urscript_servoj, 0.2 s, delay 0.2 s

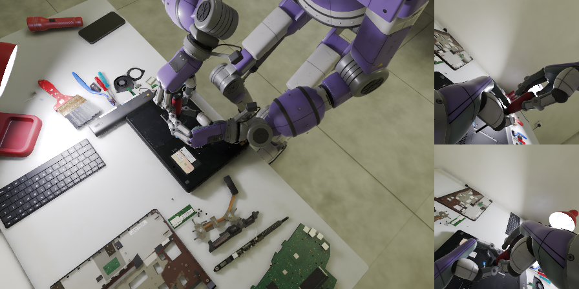R joints 61 24 -67 129 -7 -103 74, 407 -22 155, 3 2 -100, 99 -12 3, 23, tips 16 30 123, 24 67 124, 7 69 124, -10 38 59. L joints 19 6 -17 88 133 -32 -49, 415 -26 106, 21 -98 -2, -98 -21 -5, 9, tips 16 -31 124, 22 -54 125, 4 -54 125, -9 -34 99. Torso joints 231. Base. Camera 655 340 788, -35 -30 -89, -76 65 8
servoj([1.0597, 0.4230, -1.1608, 2.2481, -0.1182, -1.8048, 1.2846]) # right
rq_move(195) # right
set_thumb([0.016, 0.030, 0.123]) # right
set_index([0.024, 0.067, 0.124]) # right
set_middle([0.007, 0.069, 0.124]) # right
set_ring([-0.010, 0.038, 0.059]) # right
servoj([0.3383, 0.1123, -0.2893, 1.5296, 2.3158, -0.5641, -0.8603]) # left
rq_move(232) # left
set_thumb([0.016, -0.031, 0.124]) # left
set_index([0.022, -0.054, 0.125]) # left
set_middle([0.004, -0.054, 0.125]) # left
set_ring([-0.009, -0.034, 0.099]) # left
set_torso([0.231])
set_base([0.000, 0.000, 0.0000])

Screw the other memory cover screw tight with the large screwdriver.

servoj([1.2793, 0.7621, -1.2223, 2.2812, 0.4361, -1.1427, 0.6611]) # right
rq_move(148) # right
set_thumb([0.015, 0.019, 0.124]) # right
set_index([0.024, 0.075, 0.126]) # right
set_middle([0.007, 0.075, 0.125]) # right
set_ring([-0.010, 0.039, 0.065]) # right
servoj([0.3380, 0.1129, -0.2896, 1.5312, 2.3156, -0.5631, -0.8594]) # left
rq_move(231) # left
set_index([0.021, -0.055, 0.126]) # left
set_middle([0.004, -0.054, 0.124]) # left
set_ring([-0.010, -0.034, 0.099]) # left
